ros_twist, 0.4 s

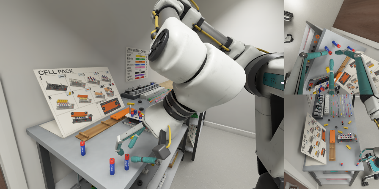R 416 116 66, 56 -15 -82, 79 -21 58, 29, tips 0 -21 199, 18 10 200, -18 10 200. Base. Camera 278 393 325, 35 -90 -27, -93 -37 5

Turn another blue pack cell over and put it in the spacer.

twist: {linear: {x: 0.001, y: 0.002, z: -0.037}, angular: {x: 0.02, y: 0.01, z: 0.00}}
gripper: {position: 0.029}
thumb: {thumb_x: 0.000, thumb_y: 0.000, thumb_z: 0.000}
index: {index_x: 0.000, index_y: 0.000, index_z: 0.000}
middle: {middle_x: 0.000, middle_y: 0.000, middle_z: 0.000}
cmd_vel: {linear: {x: 0.000, y: 0.000}, angular: {z: 0.000}}
